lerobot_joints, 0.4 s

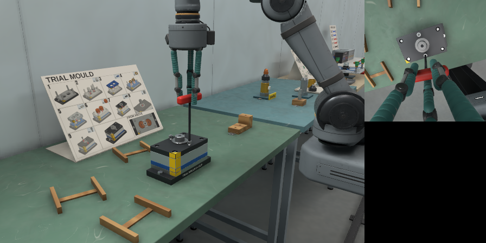R joints -84 64 25 61 -39 115 136, 437 284 225, 0 -1 -100, 43 -90 1, 30. Torso joints 696. Base. Camera -65 922 411, 60 -74 -30, -77 -63 -1
{"j1.pos": -83.5, "j2.pos": 63.5, "j3.pos": 24.7, "j4.pos": 61.3, "j5.pos": -39.0, "j6.pos": 115.4, "j7.pos": 135.9, "grip.pos": 23, "t1.pos": 695.6, "forward.pos": 0.0, "left.pos": 0.0, "turn_left.pos": 0.0}

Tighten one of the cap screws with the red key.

{"j1.pos": -80.9, "j2.pos": 59.6, "j3.pos": 25.0, "j4.pos": 55.7, "j5.pos": -44.0, "j6.pos": 123.9, "j7.pos": 137.3, "grip.pos": 16, "t1.pos": 695.5, "forward.pos": 0.0, "left.pos": 0.0, "turn_left.pos": 0.0}
